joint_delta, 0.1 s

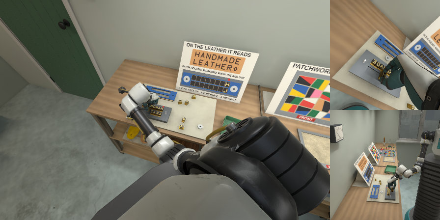R joints 16 -3 85 -27 -84 55, 485 -276 74, -8 12 -99, 56 -82 -14, 4, tips 15 34 124, 15 61 125, 6 45 62, -10 43 56, -22 42 51. Torso joints 447. Base. Head -38 55. Camera 48 -48 739, 45 -36 -82, -62 -78 0

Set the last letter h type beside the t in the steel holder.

R498499496501507498496t502518494i503482493m500500500r500500500l501499501 B500500500
